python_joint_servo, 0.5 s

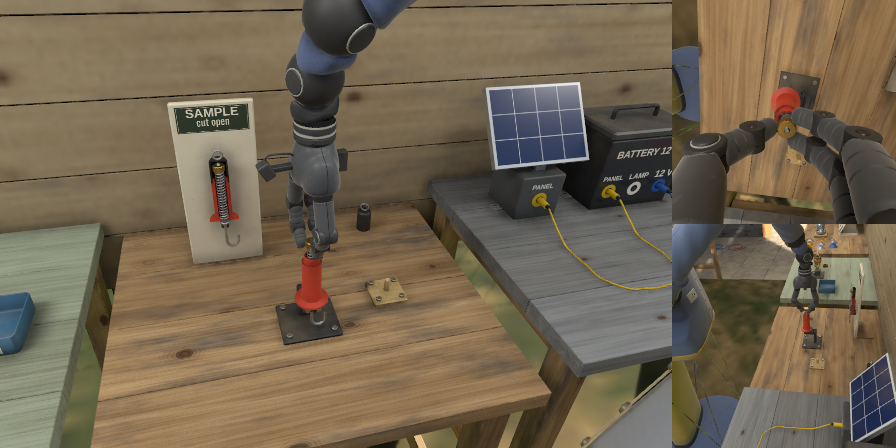R joints 138 3 -136 115 -34 28 -159, 642 55 213, 0 0 -100, 100 -9 0, 12, tips 0 -19 177, 15 18 178, -15 15 179. Torso joints 630. Base. Camera 60 318 678, 74 -38 -56, -44 -90 3
arm.servo_j([2.405, 0.059, -2.376, 2.014, -0.602, 0.487, -2.777])
arm.gripper.move(0.012)
arm.move_thumb(0.000, -0.019, 0.177)
arm.move_index(0.015, 0.018, 0.178)
arm.move_middle(-0.015, 0.015, 0.179)
torso.move(0.630)
base.move(0.000, 0.000, 0.000)

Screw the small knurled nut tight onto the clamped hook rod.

arm.servo_j([2.330, 0.120, -2.271, 2.003, -0.752, 0.463, -2.223])
arm.gripper.move(0.000)
arm.move_thumb(0.000, -0.011, 0.174)
arm.move_index(0.015, 0.009, 0.176)
arm.move_middle(-0.015, 0.008, 0.176)
